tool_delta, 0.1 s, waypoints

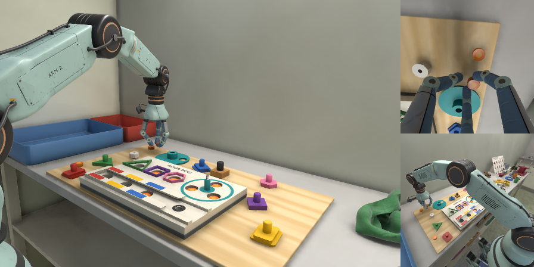R -159 299 1057, -1 100 0, 90 0 43, 23, tips 0 -18 146, 18 10 146, -18 10 147. Base. Camera 1130, 1 24 97, 100 -3 0

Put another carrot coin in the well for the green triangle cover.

R443466479500500495496t500500500i497499499m503499499 B500500500
